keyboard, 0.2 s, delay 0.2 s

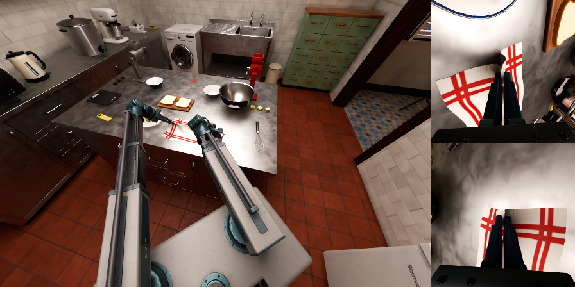R 20 647 578, 44 80 41, -31 56 -77, 3. L -304 646 704, 45 80 41, 30 -56 77, 3. Camera 701, 0 78 63, 100 0 0

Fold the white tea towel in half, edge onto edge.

R> d2 r23 w21 i7 e1 l3 x3 L> d5 r23 w29 i7 e1 l3 x3
